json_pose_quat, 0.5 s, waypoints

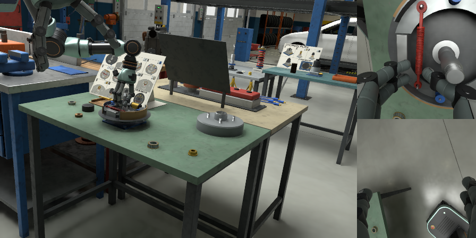R 434 -369 405, 42 -15 -90, -75 -61 -25, 126, tips 0 -75 146, 12 74 147, -12 74 147. L 431 355 103, -14 -16 -98, 61 76 -21, 17, tips 0 17 146, 12 -17 147, -12 -17 147. Base. Camera 591 -994 490, 6 95 -31, 100 -3 8
{"right": {"position": [0.434, -0.369, 0.405], "rotation": [0.027, -0.869, 0.439, -0.227], "gripper": 0.126, "thumb": [0.000, -0.075, 0.146], "index": [0.012, 0.074, 0.147], "middle": [-0.012, 0.074, 0.147]}, "left": {"position": [0.431, 0.355, 0.103], "rotation": [0.039, -0.328, -0.938, 0.099], "gripper": 0.017, "thumb": [0.000, 0.017, 0.146], "index": [0.012, -0.017, 0.147], "middle": [-0.012, -0.017, 0.147]}, "base": [0.000, 0.000, 0.000]}

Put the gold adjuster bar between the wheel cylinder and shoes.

{"left": {"position": [0.431, 0.357, 0.173], "rotation": [0.013, -0.319, -0.944, 0.080], "gripper": 0.021, "thumb": [0.000, 0.019, 0.146], "index": [0.012, -0.019, 0.147], "middle": [-0.012, -0.019, 0.147]}}
